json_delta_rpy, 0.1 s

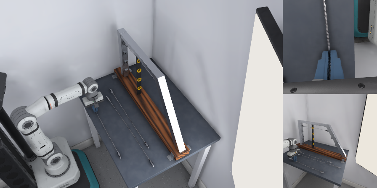R 396 67 16, -1 0 -100, -100 1 1, 2. Base. Camera 194 -910 1322, 30 56 -77, 88 -48 -1

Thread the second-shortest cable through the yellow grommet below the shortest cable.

{"arm": {"position": {"x": 2.4, "y": -0.8, "z": 15.0}, "rotation": {"roll": 0.2, "pitch": -1.0, "yaw": 0.0}, "grip": 0.00}}
